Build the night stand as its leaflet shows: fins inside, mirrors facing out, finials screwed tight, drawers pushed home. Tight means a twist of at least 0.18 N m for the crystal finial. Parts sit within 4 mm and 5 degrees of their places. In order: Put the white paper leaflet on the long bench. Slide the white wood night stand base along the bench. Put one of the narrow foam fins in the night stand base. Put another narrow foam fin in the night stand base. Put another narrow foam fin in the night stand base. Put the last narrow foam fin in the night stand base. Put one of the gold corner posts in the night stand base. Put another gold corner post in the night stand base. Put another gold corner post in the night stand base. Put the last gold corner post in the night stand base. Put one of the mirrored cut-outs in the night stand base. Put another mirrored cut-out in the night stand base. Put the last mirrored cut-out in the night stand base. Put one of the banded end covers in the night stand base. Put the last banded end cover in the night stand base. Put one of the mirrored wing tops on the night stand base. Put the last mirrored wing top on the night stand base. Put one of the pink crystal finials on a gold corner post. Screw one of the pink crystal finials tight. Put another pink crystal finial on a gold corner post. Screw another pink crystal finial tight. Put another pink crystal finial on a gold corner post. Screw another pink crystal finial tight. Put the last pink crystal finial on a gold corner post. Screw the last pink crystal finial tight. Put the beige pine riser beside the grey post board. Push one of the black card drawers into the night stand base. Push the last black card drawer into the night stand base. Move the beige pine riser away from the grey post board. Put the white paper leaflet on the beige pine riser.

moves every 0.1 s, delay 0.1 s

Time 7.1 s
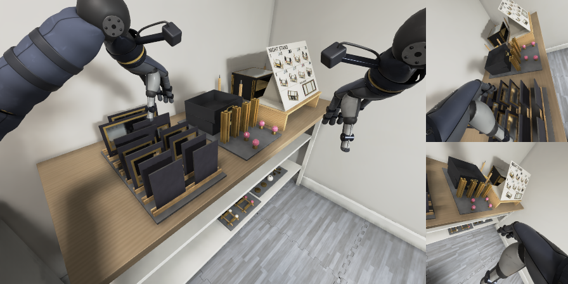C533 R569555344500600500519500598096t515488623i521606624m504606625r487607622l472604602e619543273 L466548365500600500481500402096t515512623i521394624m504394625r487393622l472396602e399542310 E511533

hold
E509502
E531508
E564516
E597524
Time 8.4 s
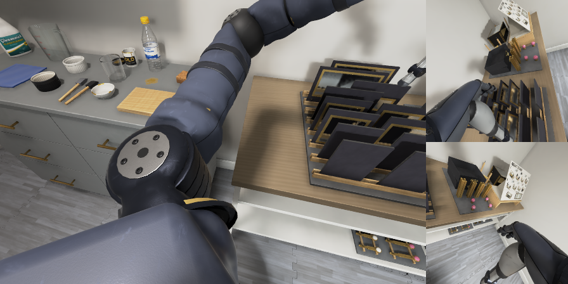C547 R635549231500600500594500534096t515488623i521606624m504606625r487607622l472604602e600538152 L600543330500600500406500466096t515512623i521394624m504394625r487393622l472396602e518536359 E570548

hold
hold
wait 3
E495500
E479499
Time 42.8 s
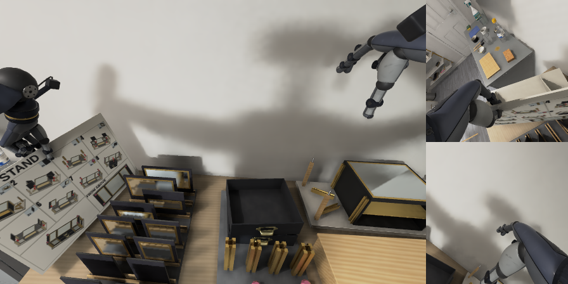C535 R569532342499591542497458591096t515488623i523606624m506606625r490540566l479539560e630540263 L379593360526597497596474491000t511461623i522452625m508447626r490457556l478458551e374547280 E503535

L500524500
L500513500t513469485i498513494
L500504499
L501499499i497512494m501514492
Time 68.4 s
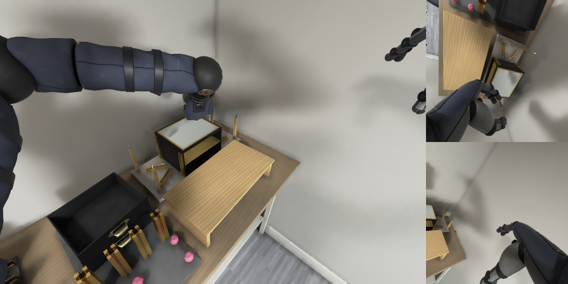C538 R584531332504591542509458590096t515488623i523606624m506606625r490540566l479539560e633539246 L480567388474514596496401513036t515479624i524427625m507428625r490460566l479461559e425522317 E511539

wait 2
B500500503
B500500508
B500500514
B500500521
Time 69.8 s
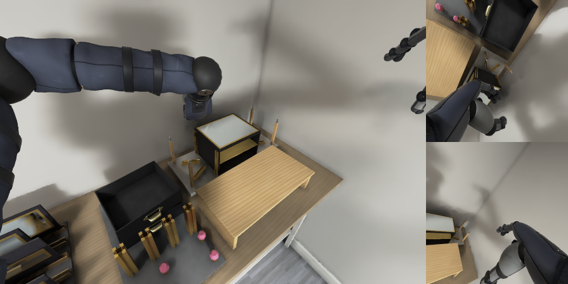C538 R583531332504591542509458590096t515488623i523606624m506606625r490540566l479539560e633539249 L480567388474514596496401513036t515479624i524427625m507428625r490460566l479461559e422522315 E511539

L499500500 B500500566
R499499500 B500500570
B500500574
L499500499 B500500577
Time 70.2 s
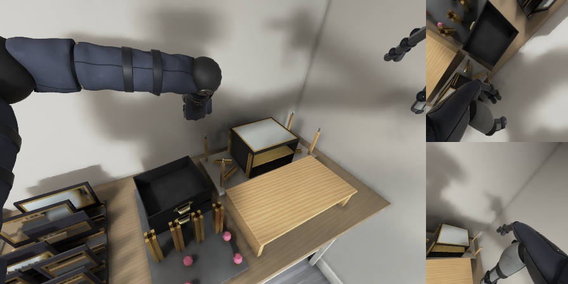C538 R583531332504591542509458590096t515488623i523606624m506606625r490540566l479539560e633539246 L480567388474514596496401513036t515479624i524427625m507428625r490460566l479461559e424522316 E511539

B500500579
B500500581
R499500499 L499499500 B500500583
B500500585
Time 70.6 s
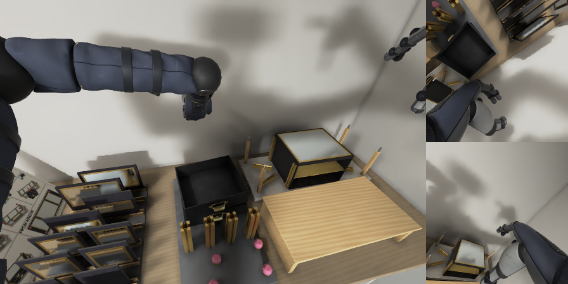C538 R583531332504591542509458590096t515488623i523606624m506606625r490540566l479539560e632539250 L480567388474514596496401513036t515479624i524427625m507428625r490460566l479461559e421522314 E511539

R499500500 B500500586
B500500587
B500500588
B500500587
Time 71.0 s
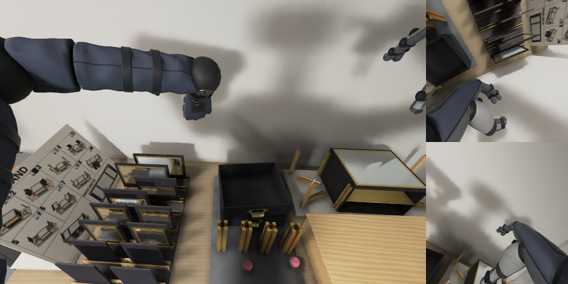C538 R583531332504591542509458590096t515488623i523606624m506606625r490540566l479539560e632539251 L480567388474514596496401513036t515479624i524427625m507428625r490460566l479461559e421522314 E511539

B500500586
B500500585
B500500584
B500500582
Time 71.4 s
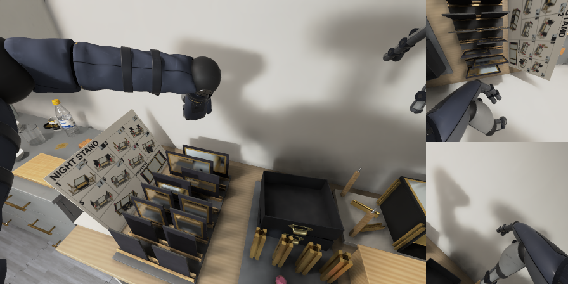C538 R583531333504591542509458590096t515488623i523606624m506606625r490540566l479539560e632539250 L480567388474514596496401513036t515479624i524427625m507428625r490460566l479461559e421522314 E511539

B500500580
L500500499 B500500577
B500500574
B500500570
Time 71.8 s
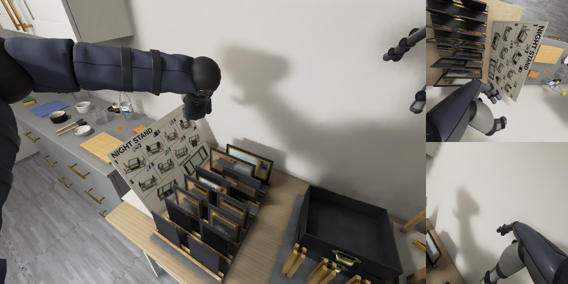C538 R583531332504591542509458590096t515488623i523606624m506606625r490540566l479539560e633539250 L480567388474514596496401513036t515479624i524427625m507428625r490460566l479461559e421522314 E511539

B500500566
B500500562
R501500499 B500500558
B500500553
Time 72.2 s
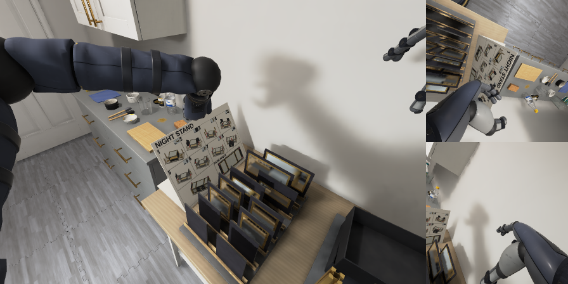C538 R583531332504591542509458590096t515488623i523606624m506606625r490540566l479539560e633539249 L480567388474514596496401513036t515479624i524427625m507428625r490460566l479461559e422522315 E511539

L501499500 B500500548
B500500543
L501500499 B500500538
R501500499 L501500499 B500500532
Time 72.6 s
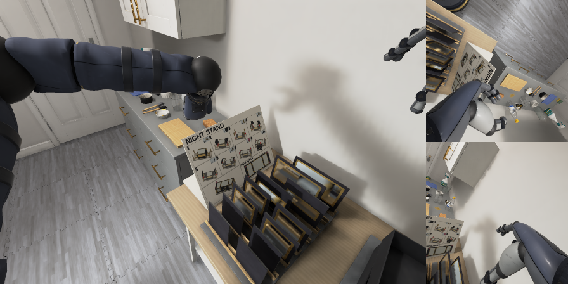C538 R583531332504591542509458590096t515488623i523606624m506606625r490540566l479539560e633539248 L480567388474514596496401513036t515479624i524427625m507428625r490460566l479461559e423522315 E511539

B500500527
B500500521
L501500500 B500500515
R501499499 L502500500 B500500508
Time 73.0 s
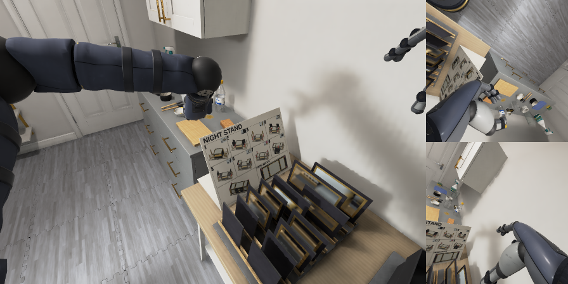C538 R583531332504591542509458590096t515488623i523606624m506606625r490540566l479539560e634539247 L480567388474514596496401513036t515479624i524427625m507428625r490460566l479461559e424522316 E511539

hold
hold
R498500499499495500500t500502501i500497501m500498500
R493500500498488500500t500510501i500487501m500490500
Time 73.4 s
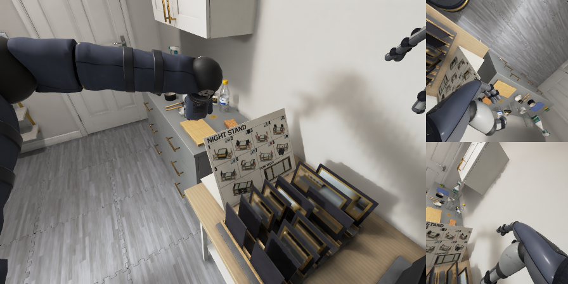C538 R583531332504591542509458590096t515488623i523605624m506606625r490540566l479539560e634539246 L481567388474514596496401513036t515479624i524427625m507428625r490460566l479461559e425522317 E511539

R485501500496481500500t500511501i500486501m500488500
R478503500495475500500t500513501i501489500m500488500
R470506500494469499500t500512500i501490500m500488500
R464508500494465498500t500512500i500489500m500488500
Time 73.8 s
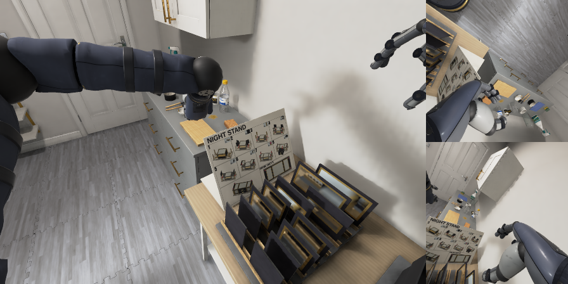C538 R577531332494593537485463592078t515500624i523591626m506594625r490540566l479539560e634540247 L481567388474514596496401513036t515479624i524427625m507428625r490460566l479461559e425522317 E511539

R460511501494463497500t500511500i500489500m500488500
R459515501494463496500t500511500i500489500m500488500e487503532
R458520501494463495500t500510500i500488500m500488500e484504535 L499500500
R457524500495463495500t500509500i500487500m500488500e480507539 L499500500
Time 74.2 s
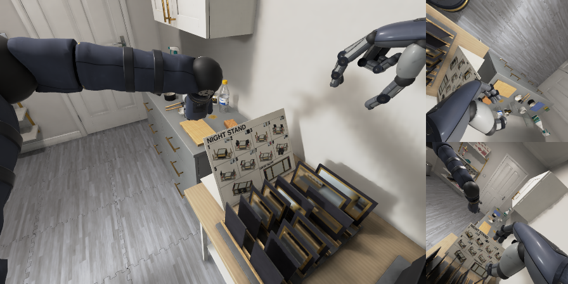C538 R558537331483597519433474570045t515516625i524575626m506576625r490540566l479539560e628542261 L481567388474514596496401513036t515479624i524427625m507428625r490460566l479461559e425522317 E511539

R457529499496463494500t500510500i500494500m500489500e476509541
R457533499497463494500t500510500i500495500m500495500e473510540
R459540500498464494500t500502499i500496499m500498499
R461546500499466494500t501511497i499491498m500493498r500501498l500501498
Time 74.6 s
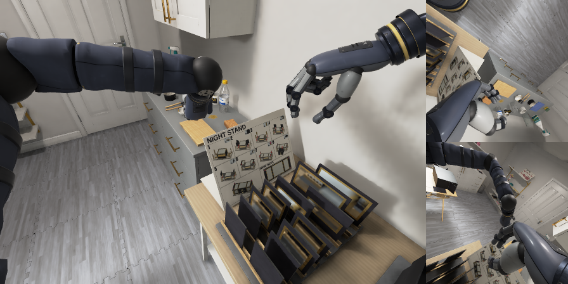C538 R540550330485599504404484525023t515528625i524565626m506565625r490540566l479539560e617547279 L480567388474514596496401513036t515479624i524427625m507428625r490460566l479461559e425522317 E511539

R465550499500469494500t500503499i500498499m500498499r500500499l500500499
R469552498500473494500t500509498i499497499m500496499r500500498l500500498
R474555498501477495500t499497501i500504501m500503501r500500501l500500501e475523520
R479557499501479496500t500499500i500501500m500499500r500500501e480523514
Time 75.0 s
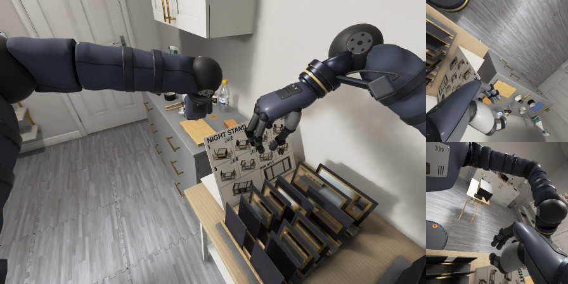C538 R526572330494600498402493481011t515535623i523560624m506561624r490540565l478539558e604557290 L480567388474514596496401513036t515479624i524427625m507428625r490460566l479461559e425522316 E511539

R484559499501483497500t500496502i501503501m500502501e483525510
R487559499501486498500t500498501e485528507
R490559499502488498500e487528504
R493560499501491498500e490527501
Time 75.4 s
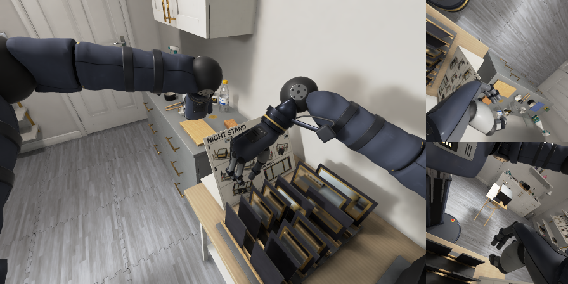C538 R519598329498600499410498457017t515531624i524563625m506563625r490540566l478539560e597569294 L480567388474514596496401513036t515479624i524427625m507428625r490460566l479461559e425522317 E511539

R496555500501494499500e493524499
R498549500501496499500e494522498
R499536500501498500500e497517497
R500524500e499511497
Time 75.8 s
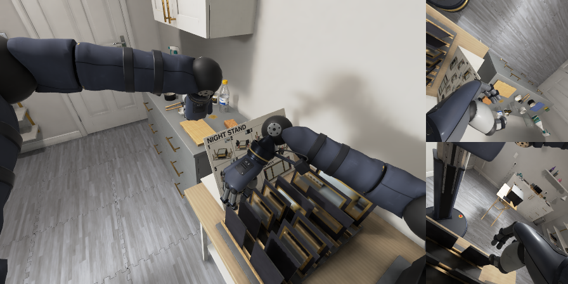C538 R517621329500600500414500450018t515531624i524563625m506563625r490540566l478539560e595578293 L480567388474514596496401513036t515479624i524427625m507428625r490460566l479461559e425522317 E511539

R501512500
R500504500500500500500
R500500499
hold
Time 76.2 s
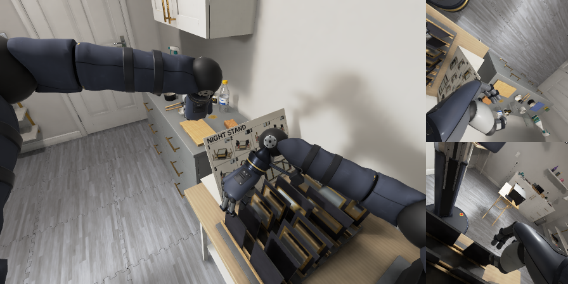C538 R517626330500600500414500449018t515531624i524563625m506563625r490540566l478539560e595579293 L480567388474514596496401513036t515479624i524427625m507428625r490460566l479461559e425522317 E511539

R500500500
R500507500
R499515500
R499520500
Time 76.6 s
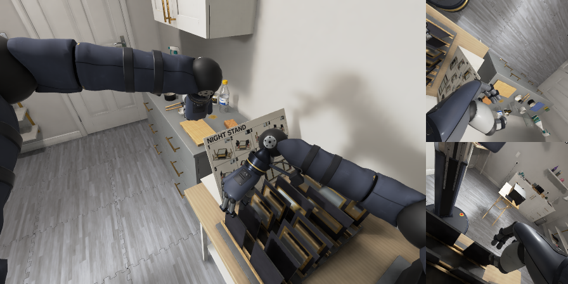C538 R517628329500600500414500449018t515531624i524563625m506563625r490540566l478539560e594581292 L480567388474514596496401513036t515479624i524427625m507428625r490460566l479461559e425522317 E511539

R499522500
R500521499
R500517499
R500509500
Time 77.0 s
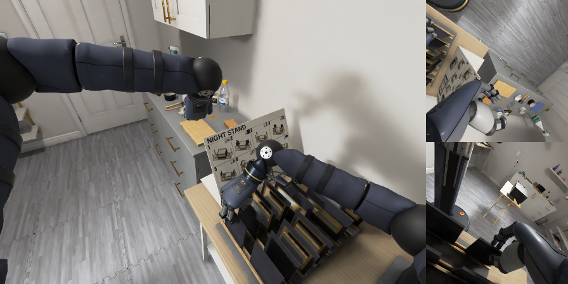C538 R517636329500600500414500450018t515531624i524563625m506563625r490540566l478539560e593584291 L480567388474514596496401513036t515479624i524427625m507428625r490460566l479461559e425522317 E511539

R500503500
hold
Rt500504500i500496500m500496500
Rt500505500i500495500
Ri500495500m500495500
